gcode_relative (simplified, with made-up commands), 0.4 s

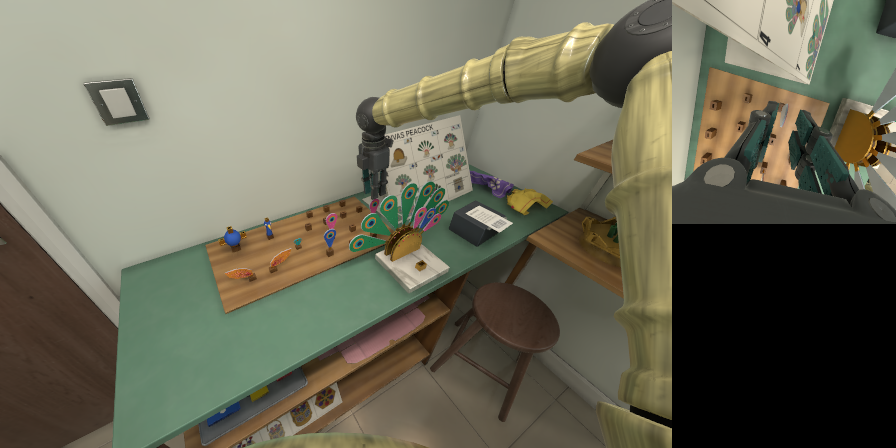R 865 -123 147, 7 -12 -99, -87 -50 0, 26. Base. Head 0 39. Camera 136 0 596, 78 0 -63, 0 -100 0

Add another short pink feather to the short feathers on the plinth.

G91 G1 X0.3 Y0.5 Z-4.4
